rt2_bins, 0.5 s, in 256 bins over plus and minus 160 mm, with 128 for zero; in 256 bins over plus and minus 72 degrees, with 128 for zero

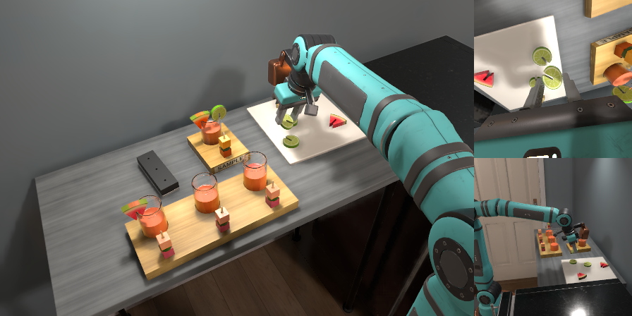R 661 -3 975, 27 13 -95, -15 98 10, 37. Base. Camera -83 330 1625, 69 -18 -70, -29 -96 -5

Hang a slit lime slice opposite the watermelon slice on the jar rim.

0 83 222 161 168 81 106 173 128 128 128
